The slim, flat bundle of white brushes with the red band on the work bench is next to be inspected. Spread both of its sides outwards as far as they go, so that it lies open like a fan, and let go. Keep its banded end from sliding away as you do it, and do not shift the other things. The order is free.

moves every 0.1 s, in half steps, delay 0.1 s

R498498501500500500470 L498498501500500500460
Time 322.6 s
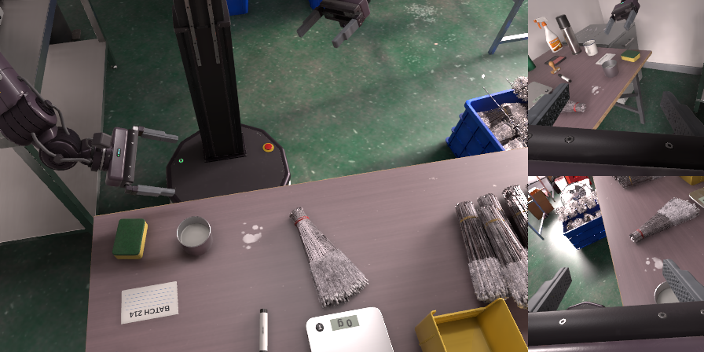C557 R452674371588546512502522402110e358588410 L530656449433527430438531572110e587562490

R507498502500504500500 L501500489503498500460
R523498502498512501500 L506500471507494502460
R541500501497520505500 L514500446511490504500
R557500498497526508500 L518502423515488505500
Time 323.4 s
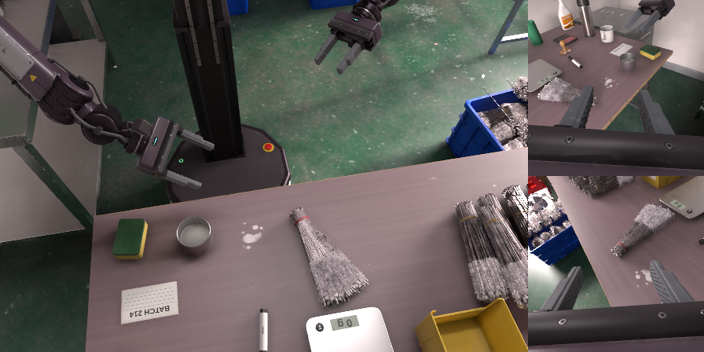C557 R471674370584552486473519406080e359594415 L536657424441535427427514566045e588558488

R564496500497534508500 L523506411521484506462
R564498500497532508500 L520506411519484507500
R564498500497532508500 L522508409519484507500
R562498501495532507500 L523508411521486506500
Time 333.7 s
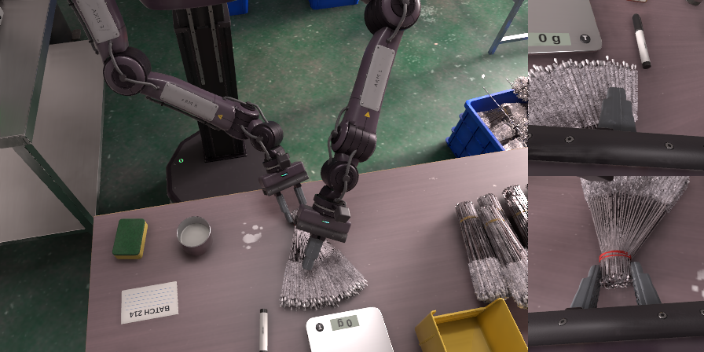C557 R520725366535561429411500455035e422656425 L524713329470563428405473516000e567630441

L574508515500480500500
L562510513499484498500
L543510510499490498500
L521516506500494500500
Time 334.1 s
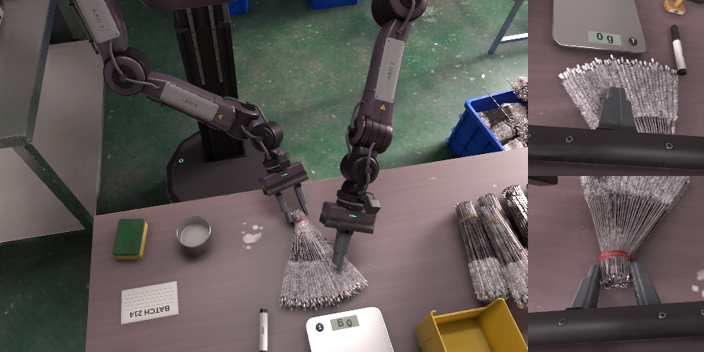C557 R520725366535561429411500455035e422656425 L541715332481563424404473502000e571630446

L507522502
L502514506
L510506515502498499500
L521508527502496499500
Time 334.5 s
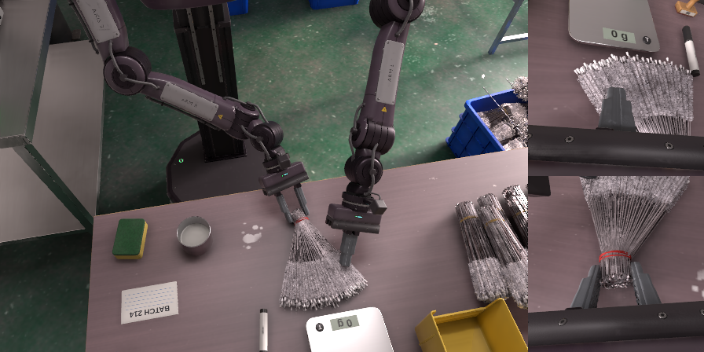C557 R520725366536561429411500455035e422656425 L544718333483562424404473500000e570631447

L527508534502496499500
L528508542502496499500
L527506543503496500500
L524504543504496499500
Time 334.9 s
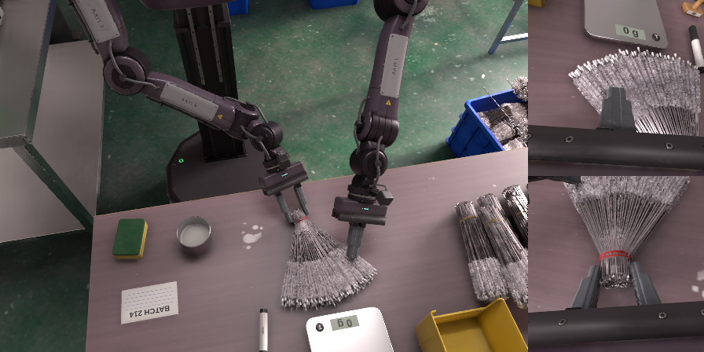C557 R520725366536561429411500455035e422656424 L550718338485561423404473497000e573630452

L519504540504496499500
L513504533502496499500
L509500529
L504488520
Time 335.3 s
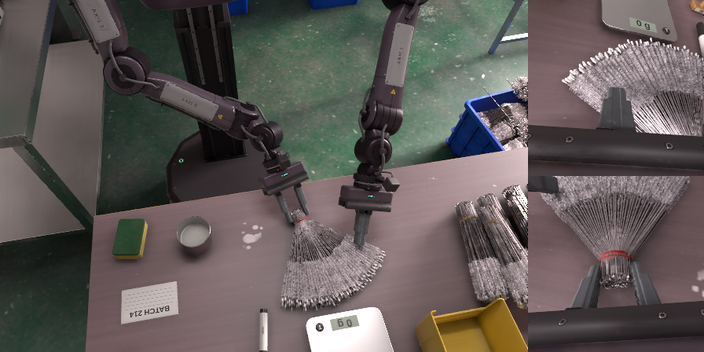C557 R520725366536561429411500455035e422656424 L554718346488562423404473494000e577628458

L502478511
L498478501
hold
hold
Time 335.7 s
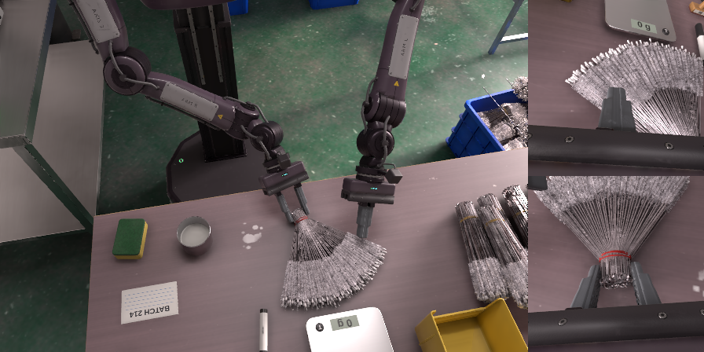C557 R520725366536561429411500454035e421656424 L555715348488563423404474493000e579625460

L497498503
R498500501500500500540 L498496504500500500540
R498500501500500500540 L498486507500500500540
R498500501500500500540 L498472510500502497540
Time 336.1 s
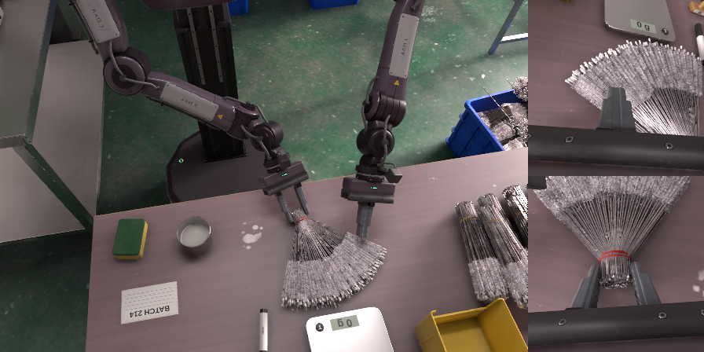C557 R520725366536561429411500454035e421656424 L555714349488563423404474494000e579625460

R497500500500500500540 L500456516500504494540
R498498501499500498540 L499444520499506493540
R497496503499500498540 L498442523499506493540
R497492505500500500534 L498446523498506494540
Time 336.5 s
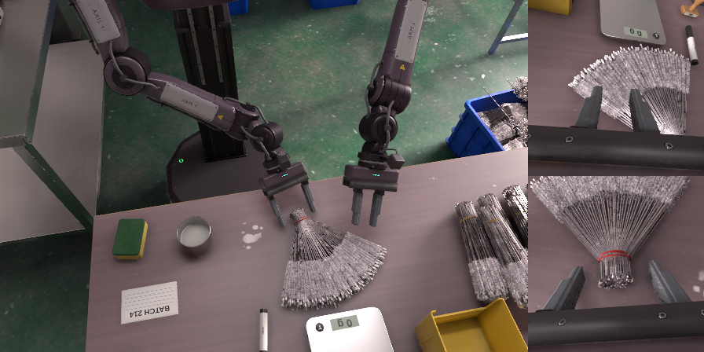C557 R520726366536561429411500454084e422656425 L555705352488563423403478497039e583619465

R492484509 L499452520498506494540
R489472518 L499456520499506493540
R484456527 L497458521499506493535
R481440536 L497460521499504493500
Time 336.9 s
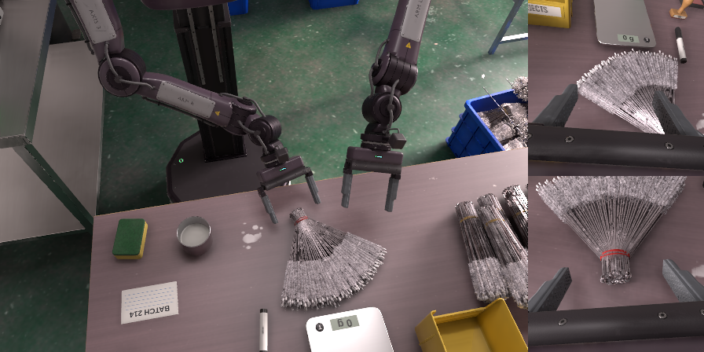C557 R519721369536561429411500454110e418656424 L555694357488563423402483501097e586611470

R477436541 L497470518499504493500
R479438540 L498480513499504496500
R484448530e482498492 L498490507
R489462521
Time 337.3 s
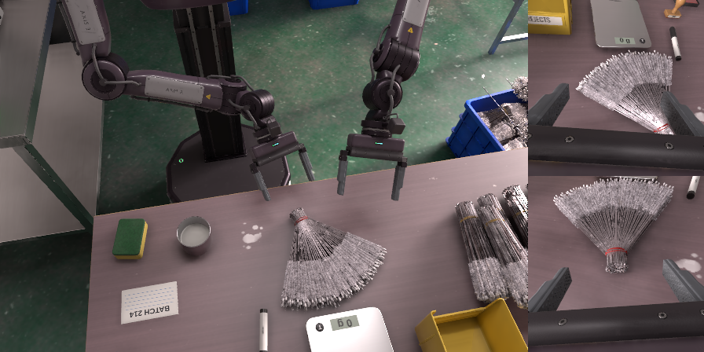C557 R514708377536561430411500454110e410656421 L555689360488563423401487504110e588606474

R492482512
hold
hold
hold
hold
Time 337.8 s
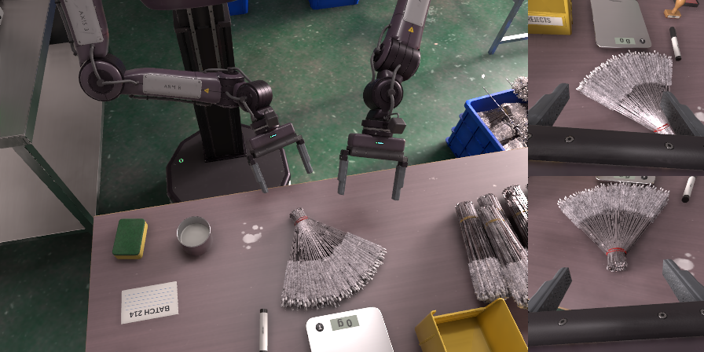C557 R513704379536561429411500454110e409656420 L555689360488563423401487504110e588606474

hold
R498496501 L497498503
hold
hold
R497498503
L497496503
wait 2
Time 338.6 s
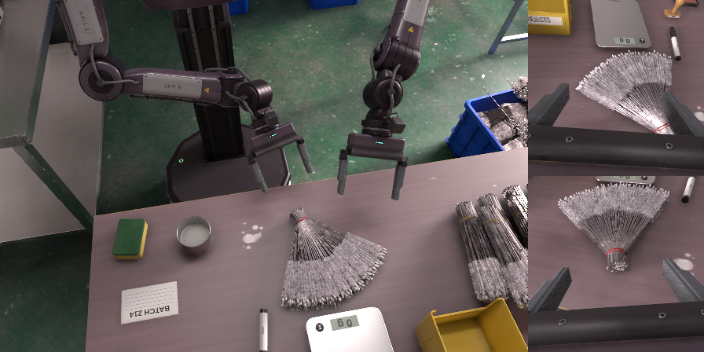C557 R513704379536561429411500454110e409656420 L555689360488563423401487504110e588606475

L498498501
hold
hold
hold
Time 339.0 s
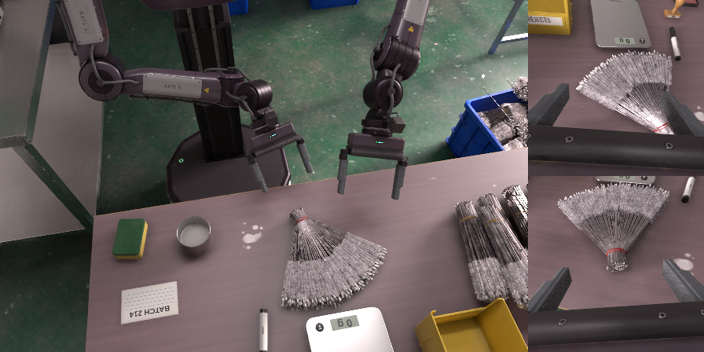C557 R513704379536561429411500454110e409656420 L555689360488563423401487504110e588606475

hold
hold
hold
hold
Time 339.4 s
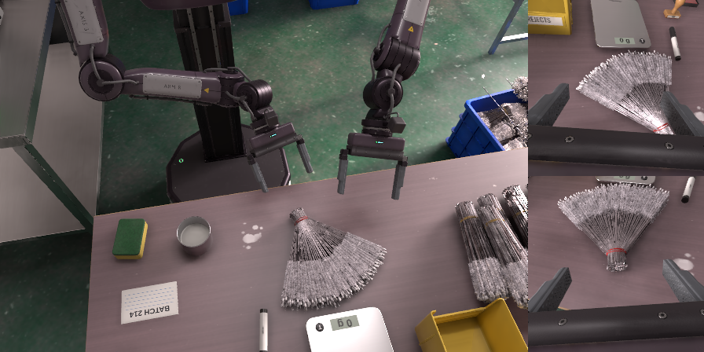C557 R513704379536561429411500454110e409656420 L555689360488563423401487504110e588606475

done
